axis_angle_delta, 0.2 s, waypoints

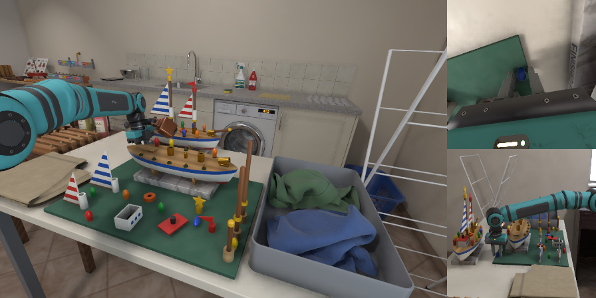R 931 276 32, 0 -18 -98, 100 0 0, 28. Base. Camera 276 -338 443, 86 33 -40, 38 -92 5

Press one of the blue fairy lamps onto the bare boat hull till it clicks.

position: 0.0 0.0 0.1; rotation: -1.00 -0.01 -0.10 0.2; gripper: 0.0
base: 0.0 0.0 0.0
